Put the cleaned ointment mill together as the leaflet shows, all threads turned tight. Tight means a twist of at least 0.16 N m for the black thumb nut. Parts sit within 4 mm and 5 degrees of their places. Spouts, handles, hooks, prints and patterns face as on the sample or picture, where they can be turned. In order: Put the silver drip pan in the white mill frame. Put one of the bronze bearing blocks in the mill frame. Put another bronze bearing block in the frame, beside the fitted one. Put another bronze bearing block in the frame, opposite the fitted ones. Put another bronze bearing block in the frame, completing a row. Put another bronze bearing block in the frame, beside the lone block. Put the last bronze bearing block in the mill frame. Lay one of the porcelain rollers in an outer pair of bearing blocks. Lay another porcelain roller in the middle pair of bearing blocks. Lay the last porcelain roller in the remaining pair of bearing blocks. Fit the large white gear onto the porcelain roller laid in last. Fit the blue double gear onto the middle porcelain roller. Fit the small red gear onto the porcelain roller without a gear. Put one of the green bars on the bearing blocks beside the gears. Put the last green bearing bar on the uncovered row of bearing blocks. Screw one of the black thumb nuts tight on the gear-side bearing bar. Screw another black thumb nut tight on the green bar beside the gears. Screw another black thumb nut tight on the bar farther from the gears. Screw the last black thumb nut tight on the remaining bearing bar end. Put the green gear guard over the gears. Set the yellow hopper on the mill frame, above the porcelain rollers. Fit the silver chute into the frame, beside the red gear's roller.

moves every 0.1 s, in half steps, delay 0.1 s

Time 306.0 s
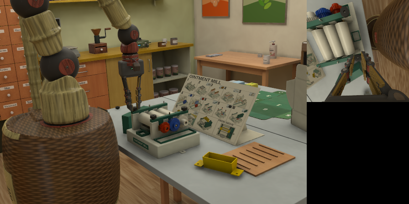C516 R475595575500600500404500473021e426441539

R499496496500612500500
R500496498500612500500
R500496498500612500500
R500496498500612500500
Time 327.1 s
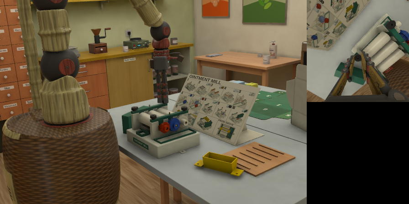C516 R505595596500600500462499407021e449447555

R499496496500610500500
R499496496500610500500
R499496496500610500500
R499496496500610500500
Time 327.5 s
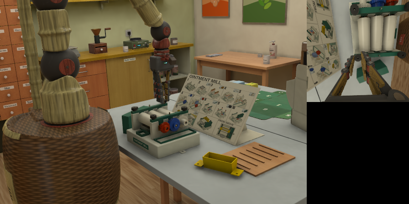C516 R505595596500600500407500464021e449447555

R499496496500608500500
R499496496500608500500
R497496497498610500500
R497496497498610500500
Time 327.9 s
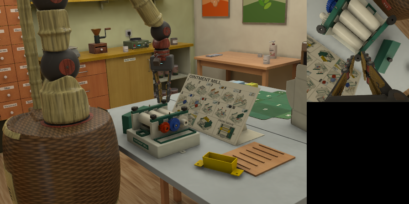C516 R505595596500600500406500534021e449447555

R497496497500610500500
R497496497500610500500
R497496497498610500500
R497496497498610500500
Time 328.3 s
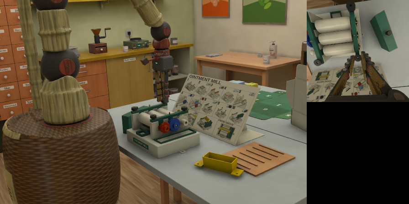C516 R505595596500600500460500592021e449447555

R497496497500610500500
R497496497500608500500
R498496499498608500500
R498496499500610500500
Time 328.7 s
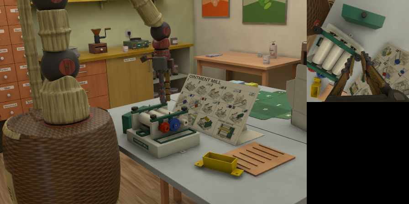C516 R505595596500600500539500592021e449447555

R498496499500610500500
R498496499500610502500
R498496499500610502500
R498496499500610500500
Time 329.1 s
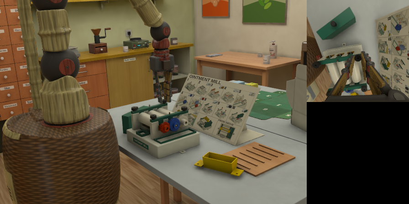C516 R505595596500600500597500524021e449447555

R498496500500610500500
R498496500500610502500
R500496500500602500510
R500496500500564500508
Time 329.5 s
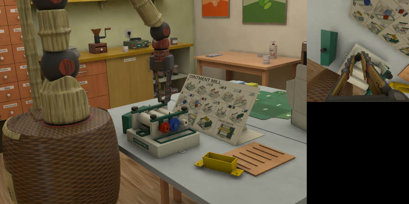C516 R505595596500600499585499448021e449447555

hold
hold
R499496496500492500500
R499496496500454500500
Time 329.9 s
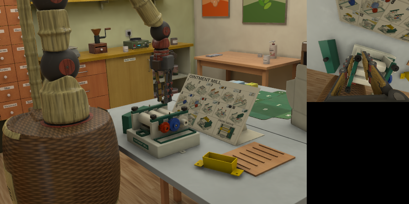C516 R505595596500600499581499441029e449447555

R499496496500414500500
R498498499500396502500
R498498499500392502500
R500498498502390500500
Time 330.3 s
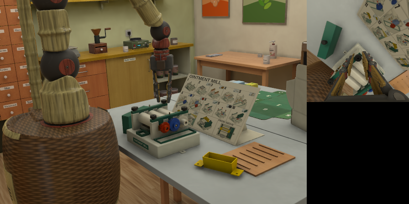C516 R505595596500600499600500497029e449447555

R499496496502390500500
R499496496500390500500
R500496498500390500500
R500498498500390500500
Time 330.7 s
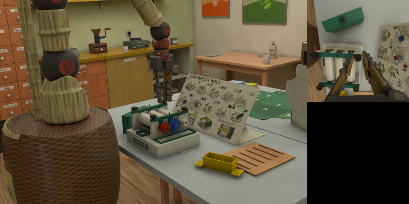C516 R505595596500600500562500578029e449447555

R500498498500390500500
R499498496500390500500
R499496496500390500500
R500496498500390502500
